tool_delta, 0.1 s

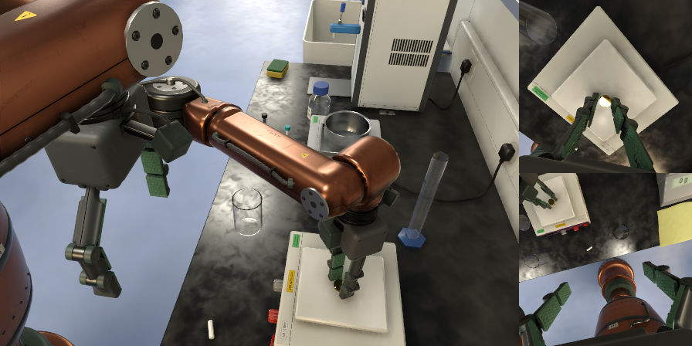R -150 367 308, 0 100 0, -17 0 -99, 138. L 141 627 424, 0 100 0, 36 0 -93, 30. Camera 745, -1 65 76, 100 1 0

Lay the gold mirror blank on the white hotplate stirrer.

R500500500 L500500501500500500504
